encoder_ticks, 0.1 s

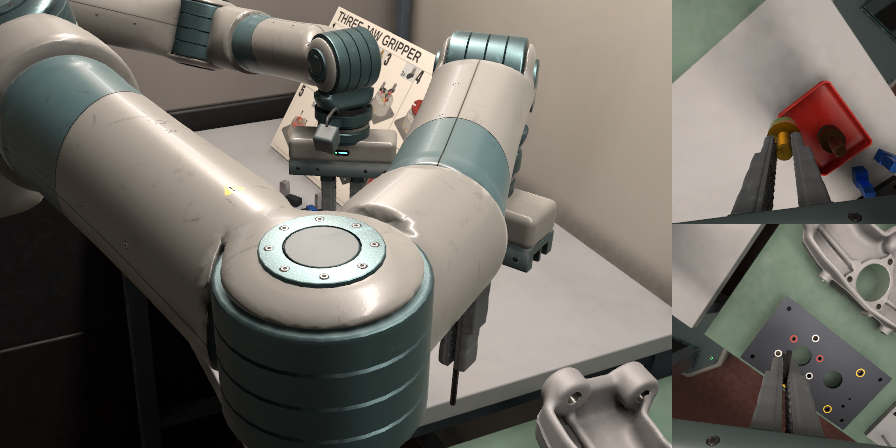R joints 105 96 -103 133 -89 93 -159, 350 -492 238, 0 0 -100, 29 -96 0, 4. L joints 69 -2 -82 96 70 -100 143, 479 -149 135, 1 -1 -100, -74 67 -1, 18. Torso joints 836. Base. Camera -148 -961 735, 53 70 -48, 80 -60 1
3248,3139,879,3566,1031,3107,238,4,2839,2022,1116,3140,2839,911,3672,18,836,0,0,2048

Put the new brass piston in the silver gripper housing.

3247,3140,878,3567,1029,3105,237,0,2841,2114,1131,3223,2859,897,3662,0,837,0,0,2048
